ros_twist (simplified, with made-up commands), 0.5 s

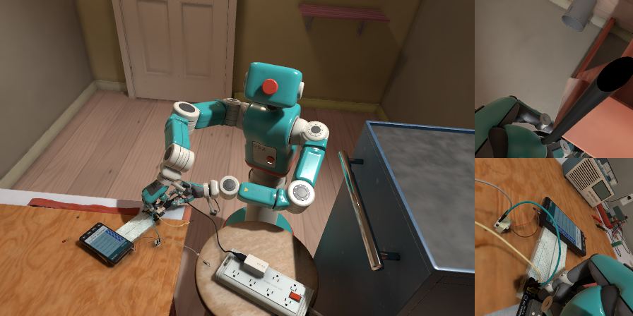R 532 -146 778, 0 0 -100, 85 -52 0, 0, tips 14 29 54, 11 32 82, 4 29 49, -7 27 44, -14 26 39. L 476 -134 765, 95 -31 2, 31 95 10, 0, tips 9 -25 82, 15 -28 81, 4 -40 84, -7 -27 39, -14 -26 35. Camera 953 245 1426, -71 -29 -64, -43 90 6

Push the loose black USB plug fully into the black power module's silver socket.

right_twist: {linear: {x: -0.006, y: 0.002, z: -0.004}, angular: {x: 0.00, y: 0.00, z: 0.00}}
right_gripper: {position: 0.000}
right_thumb: {thumb_x: 0.000, thumb_y: 0.000, thumb_z: 0.000}
right_index: {index_x: -0.002, index_y: 0.003, index_z: 0.001}
right_middle: {middle_x: 0.000, middle_y: 0.000, middle_z: 0.000}
right_ring: {ring_x: 0.000, ring_y: 0.000, ring_z: 0.000}
right_little: {little_x: 0.000, little_y: 0.000, little_z: 0.000}
left_twist: {linear: {x: 0.004, y: 0.002, z: 0.000}, angular: {x: 0.00, y: 0.00, z: 0.00}}
left_gripper: {position: 0.000}
left_thumb: {thumb_x: 0.000, thumb_y: 0.000, thumb_z: 0.000}
left_index: {index_x: 0.000, index_y: 0.000, index_z: 0.000}
left_middle: {middle_x: 0.000, middle_y: 0.000, middle_z: 0.000}
left_ring: {ring_x: 0.000, ring_y: 0.000, ring_z: 0.000}
left_little: {little_x: 0.000, little_y: 0.000, little_z: 0.000}
